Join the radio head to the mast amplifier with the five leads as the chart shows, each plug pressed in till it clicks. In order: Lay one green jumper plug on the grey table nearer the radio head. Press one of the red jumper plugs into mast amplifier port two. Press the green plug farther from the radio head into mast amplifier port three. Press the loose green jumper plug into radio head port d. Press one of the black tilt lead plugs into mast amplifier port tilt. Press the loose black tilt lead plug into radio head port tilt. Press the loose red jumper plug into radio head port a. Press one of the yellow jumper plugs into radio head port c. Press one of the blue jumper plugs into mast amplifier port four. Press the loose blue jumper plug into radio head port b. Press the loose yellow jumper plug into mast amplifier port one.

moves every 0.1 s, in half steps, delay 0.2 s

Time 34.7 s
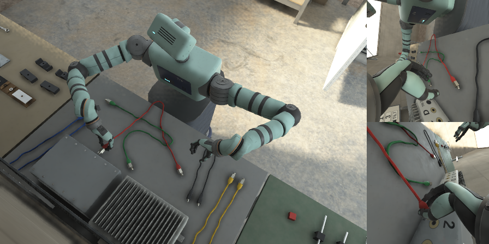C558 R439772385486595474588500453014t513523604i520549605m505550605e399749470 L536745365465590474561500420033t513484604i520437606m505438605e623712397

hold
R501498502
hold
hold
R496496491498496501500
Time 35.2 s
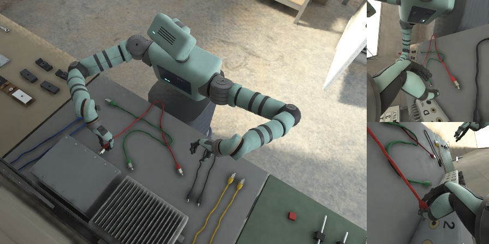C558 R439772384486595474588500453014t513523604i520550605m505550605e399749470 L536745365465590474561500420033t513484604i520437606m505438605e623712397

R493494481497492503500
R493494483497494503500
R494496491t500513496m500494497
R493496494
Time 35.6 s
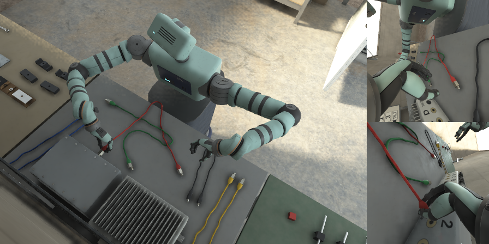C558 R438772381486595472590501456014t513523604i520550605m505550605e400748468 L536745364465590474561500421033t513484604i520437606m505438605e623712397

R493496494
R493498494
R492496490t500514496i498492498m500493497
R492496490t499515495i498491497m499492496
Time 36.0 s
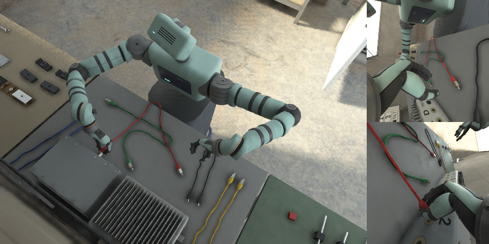C558 R437772380486595472590500457014t514524604i520550605m506550605e400748467 L537744365465590474561500421033t513484604i520437606m505438605e623712397

Rt498517495i498489496m499491496
Rt497518494
hold
Rt496518494
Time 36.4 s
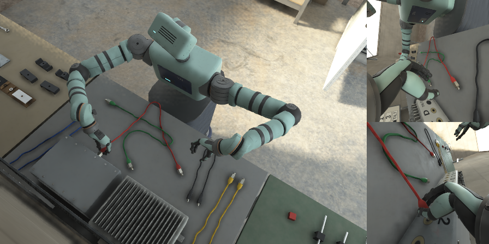C558 R437772379486595472590501457014t515524604i521551606m506550605e401747466 L537744365465590474561500420033t513484604i520437606m505438605e623712397

hold
R492498497
R497498503
R502498510
R506498515
R510496520
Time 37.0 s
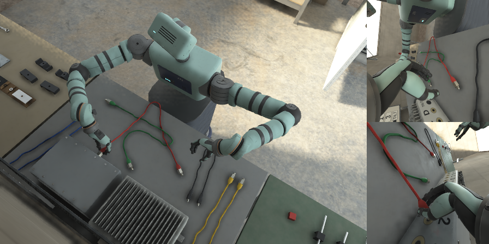C558 R437772379486595472590501456013t514524604i521550606m506550605e400748467 L537745365465590474561500421033t513484604i520437606m505438605e622712397

R509494516t499512496i498493497m500493497
Ri498493498
hold
Ri499494498
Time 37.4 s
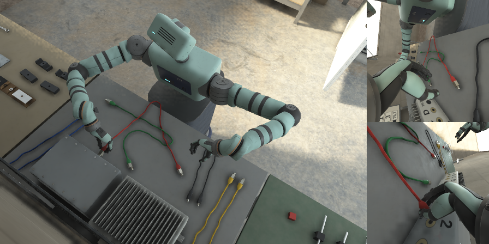C558 R439772382485595471590501456014t511523604i520549605m506550605e399748468 L536744365465590474561500421033t513484604i520437606m505438605e623712397

hold
L495498504
Rt502514497 L476502505496496495500
L450506505492494490500
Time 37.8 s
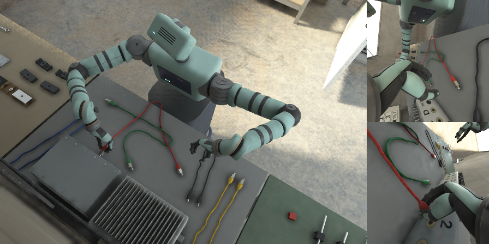C558 R439772382486595472590501456014t511523604i520549605m506550605e399748468 L536745364465590474561500421033t513484604i520437606m505438605e623712397

R499498503 L420512504490490485500
L396518505487486484500
L388518506487482488500e411472439
L388518506487478494500e406472447
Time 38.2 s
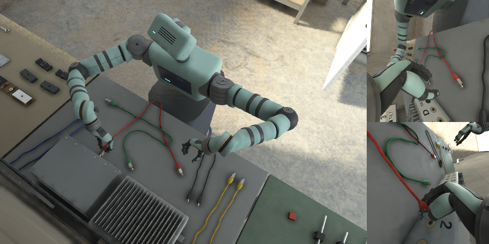C558 R439772382485595472590501456014t512523604i520549605m506550605e399748468 L523747364476591467565490425033t513484604i520437606m505438605e611709386

L391518507490476502500e404478454
L391518507495476509500
L392520505499474513500
L393522502502474516500
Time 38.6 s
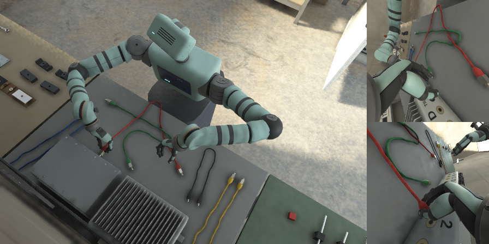C558 R438772382486595471590501456014t512523605i520549605m506550605e399748469 L499752364485589457576482437033t513484604i520437606m505438605e591703376

L395518501504476520500
L404516502504476520500
Rt502514496m499493497 L430512502504482516500e436506491
L456506503503490512500
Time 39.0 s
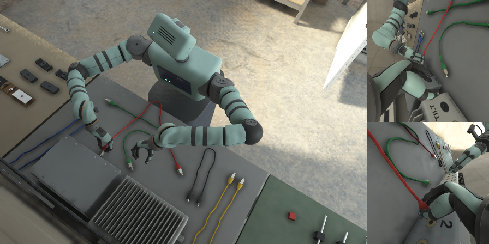C558 R438772382486595472590501456014t512523605i520549605m506550605e399748469 L478757364484588456587491451033t513484604i520437606m505438605e576704372

L480500504501494508500
hold
hold
hold
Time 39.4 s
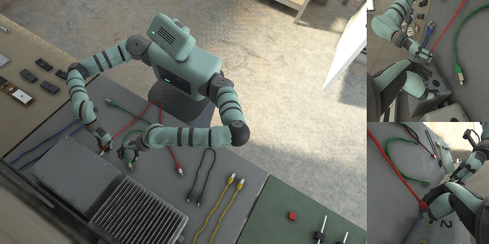C558 R438772382486595471590500456014t512523605i520550605m506550605e399748469 L467759364481588457591500459033t513484604i520437606m505438605e567704370

R503498501499506498500
R503498501499510498500
R503496501500512500500
R503496501498512501500
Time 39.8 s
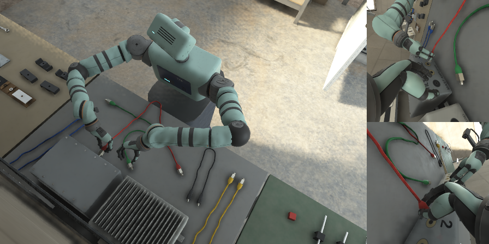C558 R439772382486595472589500454014t512523605i520550605m506550605e399748469 L467759364481588456591500460033t513484604i520437606m505438605e567704370

R503498501498512501500
R503498501500512500500
hold
R503496501
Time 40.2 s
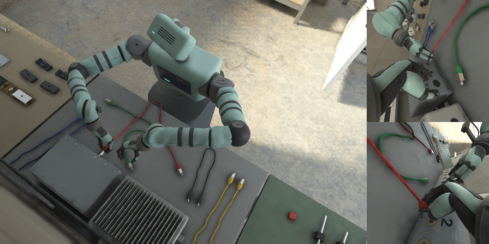C558 R439772382483595473584500446014t512523605i520550605m506550605e399749469 L467759364481588456591500460033t513484604i520437606m505438605e567704370

Rt503514496 L501498502
hold
hold
hold
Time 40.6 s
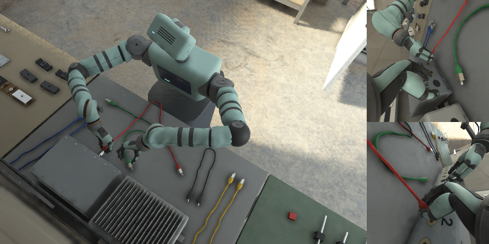C558 R439772382482595473583500444014t513523605i520550605m506550605e399749469 L467759364481588456591500460033t513484604i520437606m505438605e567705370

hold
R500496500500498500500
R499496498500494500500
R499496496
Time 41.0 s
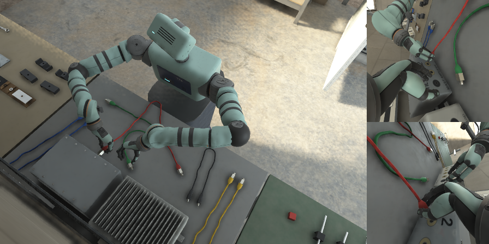C558 R439772382482595473583500445014t514523605i520550605m506549605e399749469 L467759364481588456591500460033t513484604i520437606m505438605e567705370

R496496495t500514496
R495496493
R495498493
R494498491
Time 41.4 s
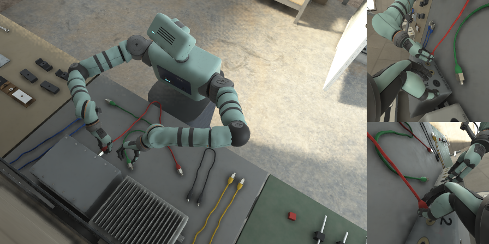C558 R438772380483595473585500447014t514523605i520550605m506549605e400748468 L467759364481588456591500460033t513484604i520437606m505438605e567705370

R494496491
R496496495t500515495
R497498497t499517495i498491497m499493497
Rt499518494i498490497m499492497
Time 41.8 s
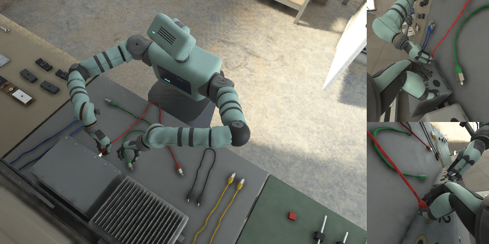C558 R437772378483595473585500447014t515523605i521550606m506549605e400748467 L467759364481588456591500460033t513484604i520437606m505438605e567705370

Rt499519493m499491496
hold
Rt499518494
Rt499522492i497487495m499489495
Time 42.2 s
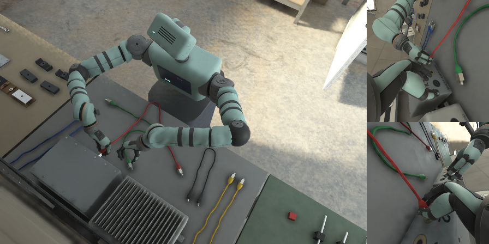C558 R437772378483595473585500447013t515524604i521551606m506550605e400748467 L467759364481588456591500460033t513484604i520437606m505438605e567705370

R496496500501498502500t502535482i496480491m498483490
R490496497501494502500t503541475i495476488m498479487
R484498493498486501500t504542475i497474487m497478487
R478498489498482501500t503541475i499474487
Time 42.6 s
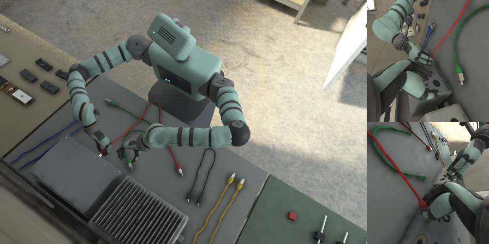C558 R437772378483595473585500448012t515525604i516551606m506550605e401748466 L467759364481588456591500460033t513484604i520437606m505438605e567705370

R476498484498484501500
R477500481500488500500t503541475
R481500484498494501500
hold
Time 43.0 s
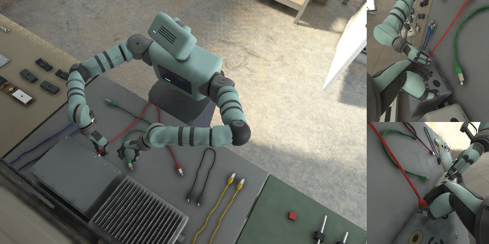C558 R435772377487595471591500458012t517526604i520551606m507550605e401747465 L467759365481588456591500460033t513484604i520437606m505438605e567705370

R489500494499506503500
R496500500499512503500
R502500506498518501500
R506500510500522500500
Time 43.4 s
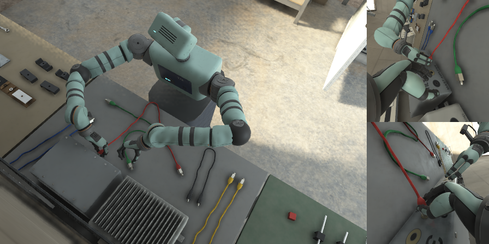C558 R435772376487595471591500459011t520527604i521552606m506550605e402747464 L467759364481588456591500460033t513484604i520437606m505438605e567705370

R506498509500516500500
Rt503541474i495474487
R502498506
hold
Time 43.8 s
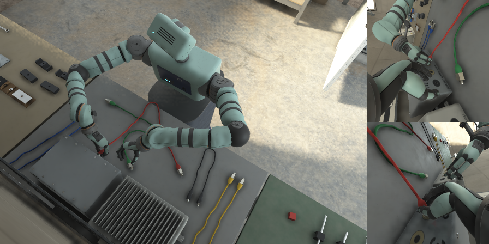C558 R435772377484595472586500450012t516526604i520551606m506550605e400747466 L466760364481588457591500460033t513484604i520437606m505438605e567705370

Rt503534482i497480491m498482490
Rt501512496i499493498m499493497 L501494502
R500496504t500499500i502500500m500501500
R499494503t501499500i503501500
